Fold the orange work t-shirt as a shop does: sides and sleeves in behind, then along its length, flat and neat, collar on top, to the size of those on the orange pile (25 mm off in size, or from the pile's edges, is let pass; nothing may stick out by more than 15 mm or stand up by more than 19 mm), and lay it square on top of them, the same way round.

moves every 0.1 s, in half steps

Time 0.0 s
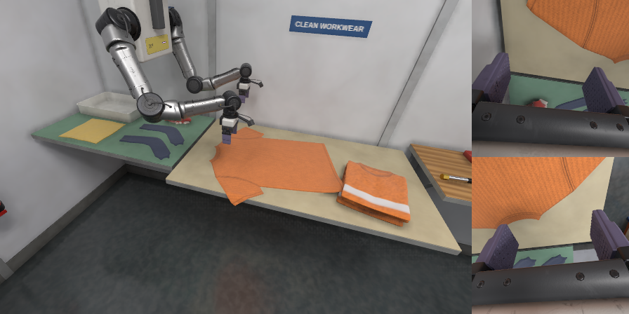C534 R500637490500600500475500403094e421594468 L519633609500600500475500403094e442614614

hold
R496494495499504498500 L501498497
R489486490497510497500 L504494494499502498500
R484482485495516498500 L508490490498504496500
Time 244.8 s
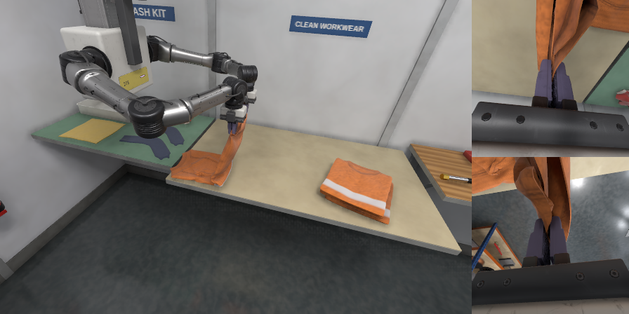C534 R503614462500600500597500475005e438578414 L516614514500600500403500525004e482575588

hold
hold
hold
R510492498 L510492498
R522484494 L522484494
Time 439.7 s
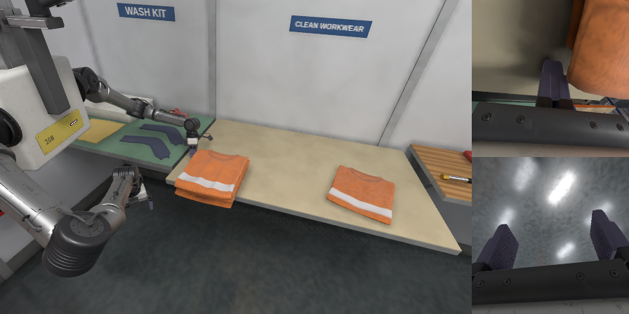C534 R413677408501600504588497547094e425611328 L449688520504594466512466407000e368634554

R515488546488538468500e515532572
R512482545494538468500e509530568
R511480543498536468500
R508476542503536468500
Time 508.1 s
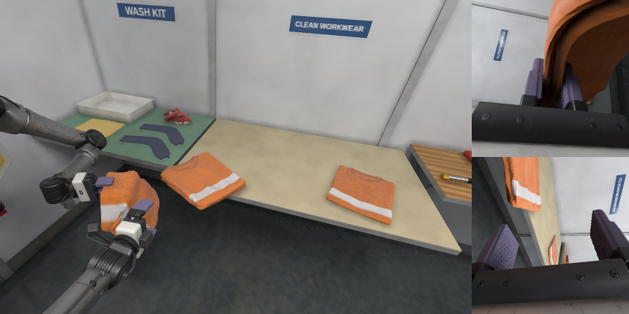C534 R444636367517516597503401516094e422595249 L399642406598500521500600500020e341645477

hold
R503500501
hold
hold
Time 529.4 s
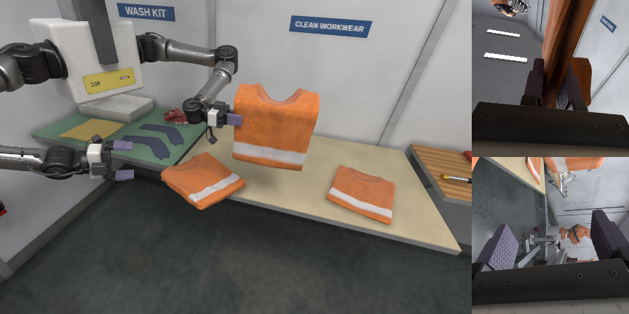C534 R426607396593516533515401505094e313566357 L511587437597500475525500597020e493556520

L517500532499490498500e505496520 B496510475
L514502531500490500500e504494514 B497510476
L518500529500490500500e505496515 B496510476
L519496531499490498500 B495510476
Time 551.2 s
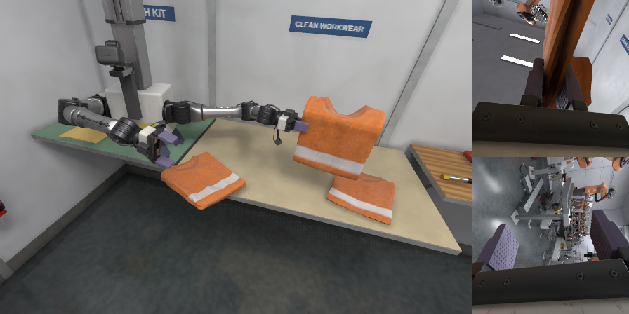C534 R455608410593524471523403493094e342602466 L579602459588500453547500588020e526630557

Re504514505 L500500500e501522493
L500500500e501518493
Re503510503 Le501516493
hold
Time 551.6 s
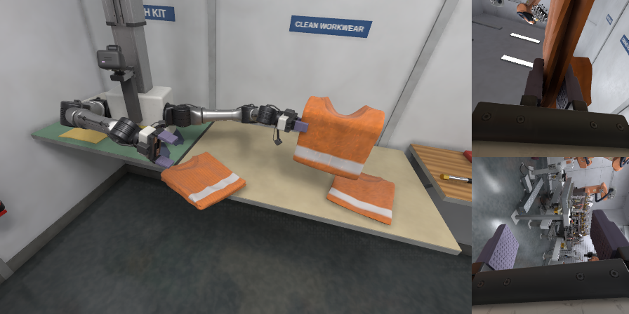C534 R455608410593524471523403493094e343605467 L579602459588500453547500588020e526635555

Re503508503 Le500510496
hold
hold
hold
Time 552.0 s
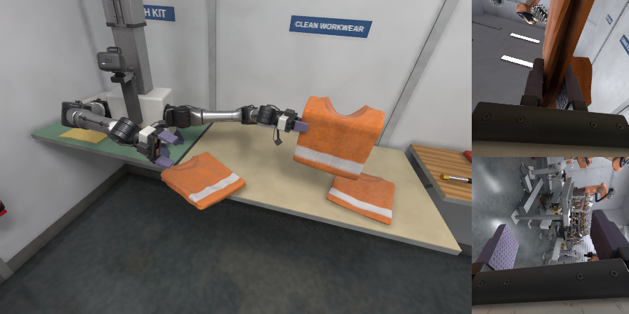C534 R455608410593524471523403493094e343605467 L579602459588500453547500588020e527636554

hold
hold
L508506498
L514510498
L518512496499502498500
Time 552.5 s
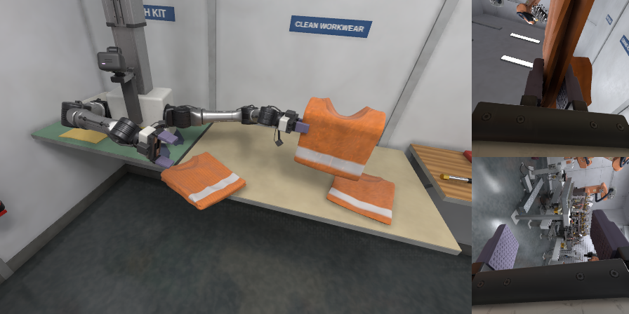C534 R455608410593524471523403493094e343606467 L580603459588500453547500588020e527636554

L520514495
L522516494500502500500e501508497
L523516494
L526518495499502498500
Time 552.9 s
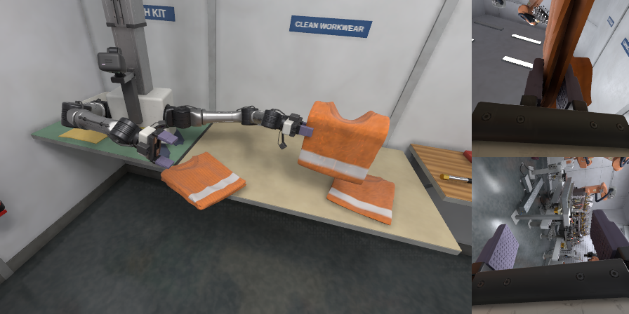C534 R455608410593524471523403493094e343606467 L585606458588500452548500588020e527637554

L528518494499502498500
L530520493
L532522492500502500500
L532522492500504500500
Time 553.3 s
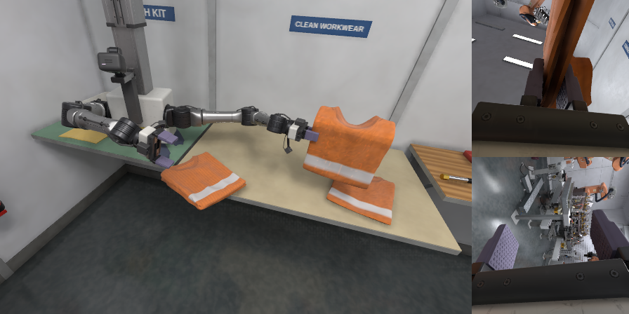C534 R455608410593524471523403493094e343606467 L591610457587500451549500587020e527637553

L532522492
L532524492499502498500
L534524493499502498500
L534522493499504498500
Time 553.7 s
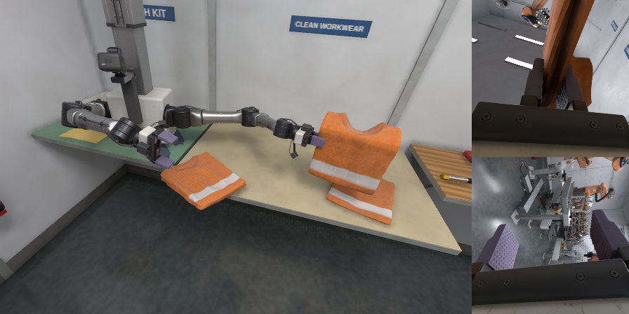C534 R455608410593524471523403493094e343606467 L599616455586500449551500586020e527636551

L533522491
L533524491500502500500
L532524492500502500500
L532522494
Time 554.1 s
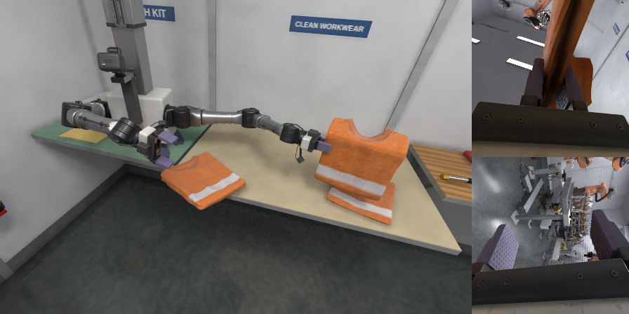C534 R455608410593524471523403493094e343606467 L606622453585500447553500585020e527636547

L530520493499502498500
L526522495
L521526497
L515528495
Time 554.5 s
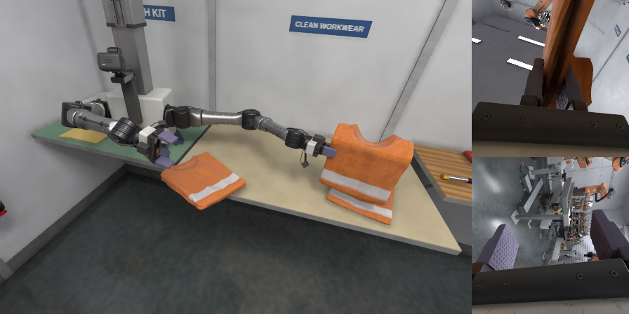C534 R455608410593524471523403493094e343606467 L612626452584500446554500584020e527637544

L514528496
L512524497
L513522499
L510518498500502500500
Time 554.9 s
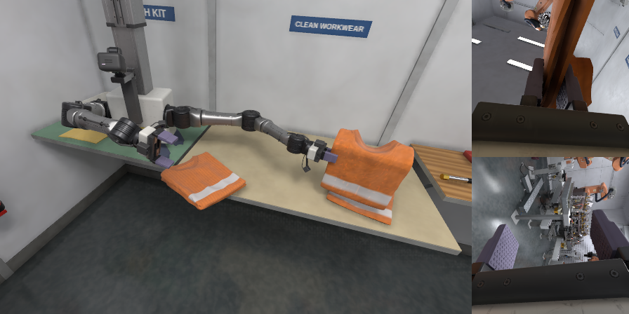C534 R455608410593524471523403493094e343606467 L615633451584500446554500584020e527637542

L508516498
L505510497
hold
hold
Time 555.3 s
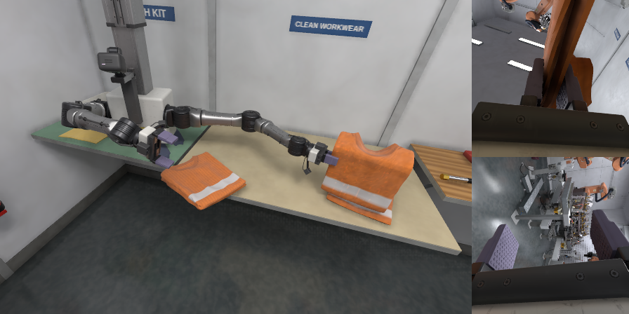C534 R455608410593524471523403493094e343606467 L616635451584500445555500584020e527637541

hold
L501502502499498498500
L502508504
L502512504
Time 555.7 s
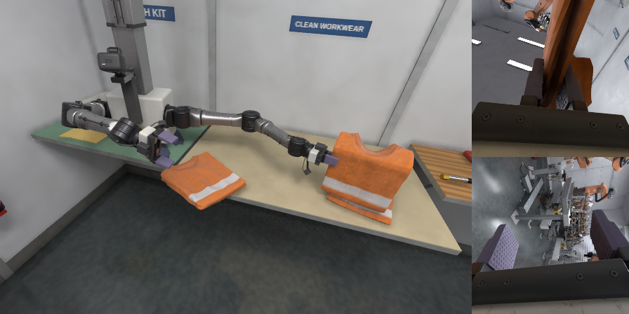C534 R455608410593524471523403493094e343606467 L616636451584500446554500584020e527638541

L502516504
L502516504
L504516505
L509516509499500503500
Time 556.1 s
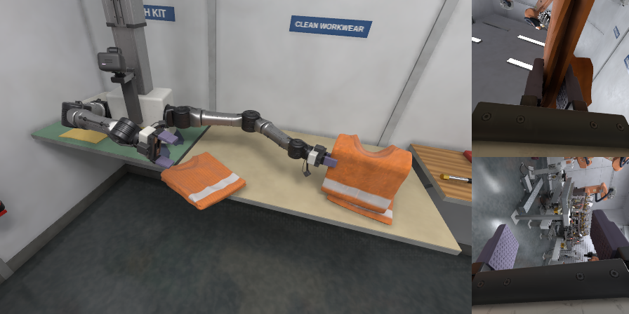C534 R455608410593524471523403493094e343606467 L616638452584498446554500584020e527638541

L512516517499500507500
L514516522497500508500
L515516524497500508500
Re500500500 L514518522498500510500e501508506
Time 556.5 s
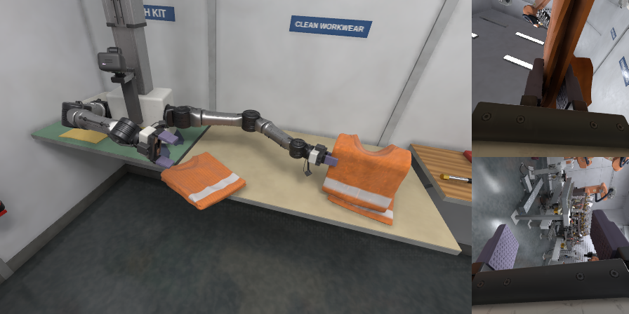C534 R455608410593524471523403493094e343606467 L619640456584497446554505584020e527638544

L513518518498500510500
L510520517497500508500
L511522519497500508500
L513522518498502510500
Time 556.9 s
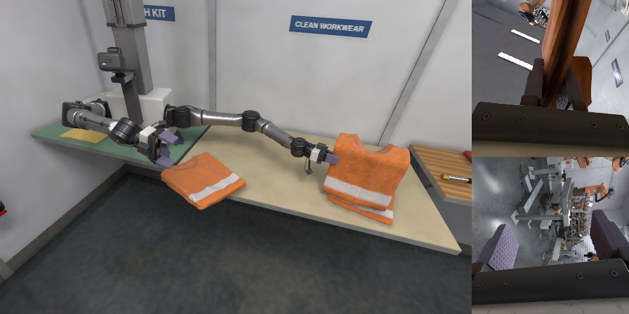C534 R455608410593524471523403493094e343606467 L622641461584496447554511584020e527640546

L515524517498502510500
L513524518499500512500
L511524519499502512500
L511528519499502512500
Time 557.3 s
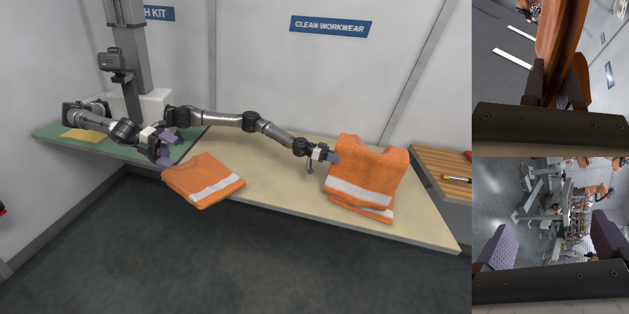C534 R455608410593524471523403493094e343606467 L625642465584495446554518583020e527642547

L511532519500502513500
L508534518497502512500
R496502500 L506536517495502513500
L508534516495502513500
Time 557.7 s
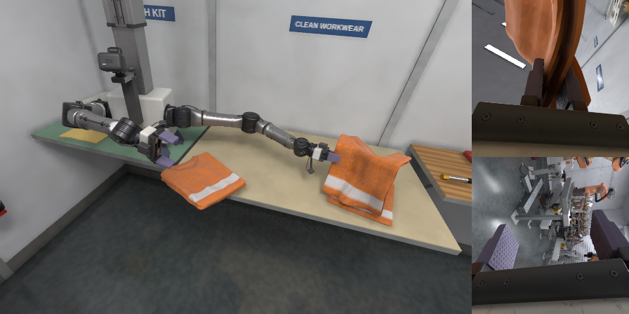C534 R455608410593524471523403493094e344606467 L628645469585496447552524582020e527644548

L509528516494504511500
L514518520493502508500
L515516519492500506500
L514516520490498507500
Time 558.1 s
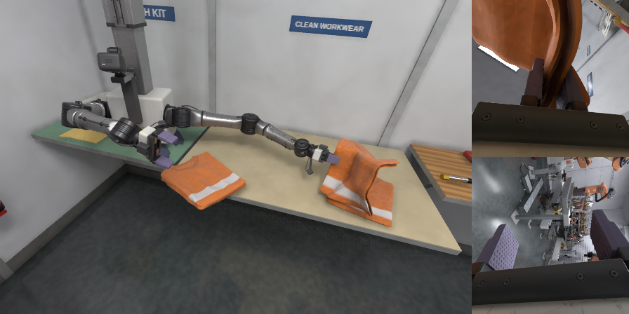C534 R455608410593524471523403493094e343606467 L630651474584500446552533579020e527646548

L511516519490498507500
L511516519492500506500
L512514517492500506500
L508510512
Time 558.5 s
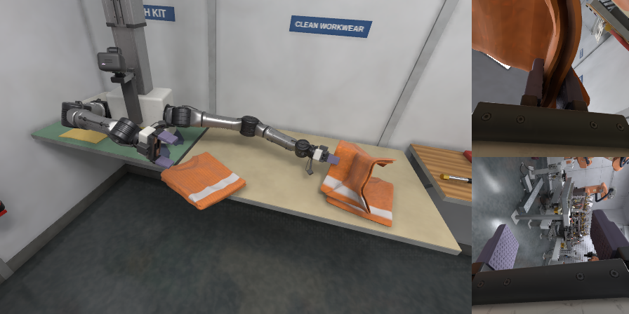C534 R455608410593524471523403493094e344606467 L633655478584500446549541577020e526650548

hold
L500500500
hold
hold
L498492496501500497500
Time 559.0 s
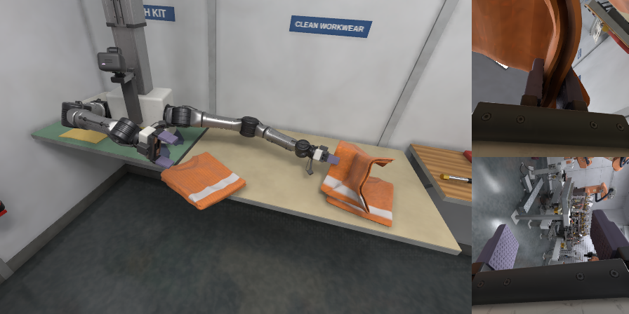C534 R455608410593524471523403493094e344606467 L633655478584500446549542577020e526650548

L497486493503500497500
L496484491503500497500
L496482491505500496500
L494480492505500496500
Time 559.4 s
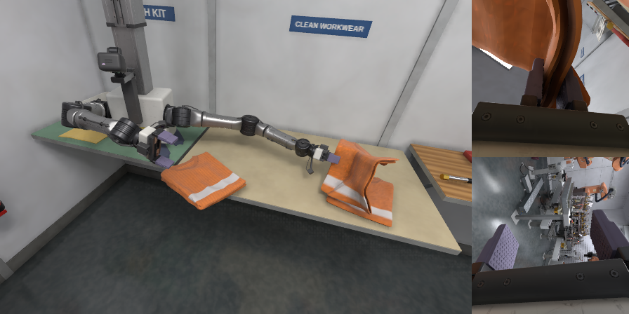C534 R455608410593524471523403493094e343606467 L632652477584500446550538578020e527647548

L493478490505500496500
L492478488506500495500
L492476486506500495500
L492476486506500495500
